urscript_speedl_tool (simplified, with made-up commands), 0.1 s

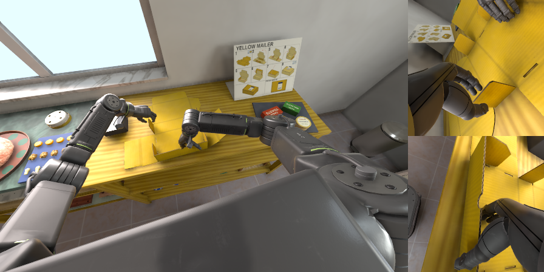R -61 597 306, 40 91 -10, -88 42 24, 81, tips 13 -7 104, 18 89 104, 3 88 105, -11 90 102, -24 88 86. L -285 556 442, -8 97 25, -96 0 -29, 23, tips 13 -22 104, 20 -57 105, 5 -58 106, -8 -34 55, -18 -33 50. Base. Head -17 58. Camera 631, 0 85 53, 100 0 0

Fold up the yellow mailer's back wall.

right: speedl(in_tool([0.000, 0.000, 0.000, 0.00, 0.00, 0.00]), a=5)
right: rq_move(0)
right: set_thumb([0.000, 0.000, 0.000])
right: set_index([0.000, 0.000, 0.000])
right: set_middle([0.000, 0.000, 0.000])
right: set_ring([0.000, 0.000, 0.000])
right: set_little([0.000, 0.000, 0.000])
left: speedl(in_tool([0.009, 0.003, 0.021, 0.00, 0.00, 0.00]), a=5)
left: rq_move(180)
left: set_thumb([0.000, 0.000, 0.000])
left: set_index([0.000, 0.000, 0.000])
left: set_middle([0.000, 0.000, 0.000])
left: set_ring([0.000, 0.000, 0.000])
left: set_little([0.000, 0.000, 0.000])
set_base([0.000, 0.000, 0.00])
set_head([0.00, 0.00])
